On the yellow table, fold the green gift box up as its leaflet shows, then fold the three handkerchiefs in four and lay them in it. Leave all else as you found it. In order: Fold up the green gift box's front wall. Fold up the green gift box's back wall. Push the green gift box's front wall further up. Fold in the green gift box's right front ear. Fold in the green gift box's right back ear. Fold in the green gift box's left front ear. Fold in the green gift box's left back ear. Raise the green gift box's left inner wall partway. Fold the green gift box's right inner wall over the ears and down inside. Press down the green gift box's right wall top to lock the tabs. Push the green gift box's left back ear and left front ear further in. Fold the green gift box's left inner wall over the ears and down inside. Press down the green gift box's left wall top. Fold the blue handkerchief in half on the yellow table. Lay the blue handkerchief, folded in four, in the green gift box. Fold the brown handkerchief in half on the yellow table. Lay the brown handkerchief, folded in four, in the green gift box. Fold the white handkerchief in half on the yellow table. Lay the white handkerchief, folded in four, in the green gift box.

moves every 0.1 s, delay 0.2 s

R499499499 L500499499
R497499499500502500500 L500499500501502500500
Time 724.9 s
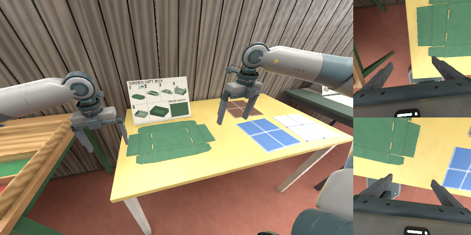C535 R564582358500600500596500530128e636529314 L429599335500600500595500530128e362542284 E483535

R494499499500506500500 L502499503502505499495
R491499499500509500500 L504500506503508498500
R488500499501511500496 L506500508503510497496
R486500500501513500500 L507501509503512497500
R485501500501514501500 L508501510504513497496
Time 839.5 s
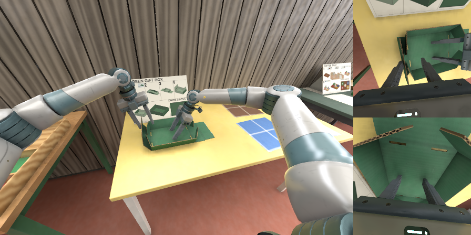C535 R494627382455589489524500403070e597551348 L457602373524597506594475524059e386553305 E483535

L487503497
L495501499500500501500
hold
hold
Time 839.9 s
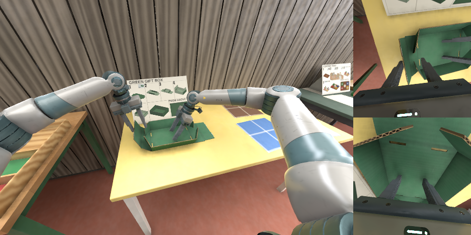C535 R494627382455589489524500403070e597552348 L450605371520598505595480524059e383554304 E483535

hold
L500492500500504501500
L500484500501507502500
L500478500501510502500
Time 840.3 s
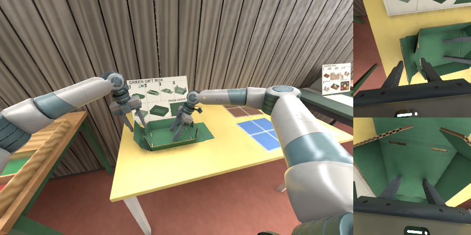C535 R494627382455589489524500403070e597552348 L450605371519598505595480523059e383553304 E483535

L500479499502512502503
L500485499502513502500
L501491499503514501503
L503496499503515501500
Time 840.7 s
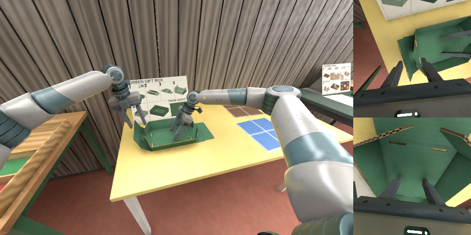C535 R494627382455589489524500403070e597552348 L450598371517598504598482511062e385550304 E483535

L505498498503516500504
L508498497503517500500
L511498497504518500503
L513498496504519500500
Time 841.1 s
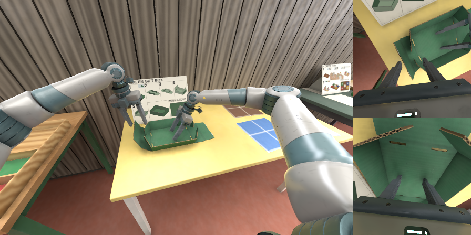C535 R494627382455589489524500403070e597552348 L451597370517598505598483493069e385549305 E483535

L515499495504519500504
L517499494504519500500
L518500493504520500503
L519500493504520500500e508500505
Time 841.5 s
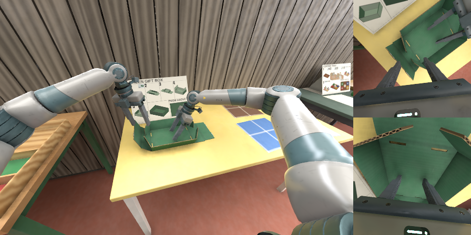C535 R494627382455589489524500403070e597552348 L456596369518598505595484472076e387550306 E483535

L519500493504521500500e507500504
L519500493504521500500e507501504
L518501493504521500503e507501504
L519502493504521500500e507504504
